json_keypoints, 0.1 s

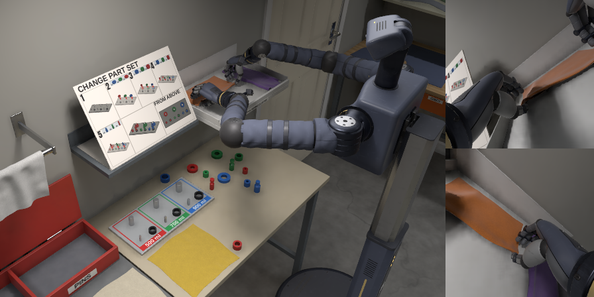R 711 -94 413, 10 0 -99, 99 -5 10, 27, tips 15 26 124, 21 68 126, 4 68 126, -12 68 122, -28 70 109. L 713 116 410, 64 -3 -77, -77 7 -64, 27, tips 15 -26 125, 21 -68 126, 4 -68 125, -12 -68 122, -28 -70 109. Base. Camera -308 1377 1431, 46 -64 -62, -79 -61 4
{"right": {"points": [699.3, -93.3, 532.6, 687.9, -92.6, 410.9, 734.6, -95.0, 415.6], "thumb": [15.1, 25.8, 124.3], "index": [21.0, 67.9, 125.7], "middle": [3.8, 67.6, 125.5], "ring": [-12.4, 67.8, 121.7], "little": [-27.9, 70.0, 109.1]}, "left": {"points": [636.3, 120.0, 501.9, 695.1, 117.9, 394.7, 730.7, 114.5, 424.5], "thumb": [15.1, -26.1, 124.8], "index": [21.0, -67.7, 125.6], "middle": [4.0, -67.5, 125.0], "ring": [-12.4, -67.9, 121.6], "little": [-28.0, -70.2, 109.2]}, "base": [0.0, 0.0, 0.000]}

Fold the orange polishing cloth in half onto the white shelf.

{"right": {"points": [699.1, -93.3, 526.4, 688.3, -92.6, 404.6, 734.8, -95.0, 409.4], "thumb": [15.1, 25.9, 124.3], "middle": [3.8, 68.1, 124.8], "ring": [-12.8, 67.8, 121.7], "little": [-27.8, 70.1, 109.1]}, "left": {"points": [644.5, 119.9, 501.4, 703.6, 117.7, 394.5, 739.2, 114.3, 424.4], "ring": [-12.9, -67.9, 121.9], "little": [-27.8, -69.4, 109.3]}}
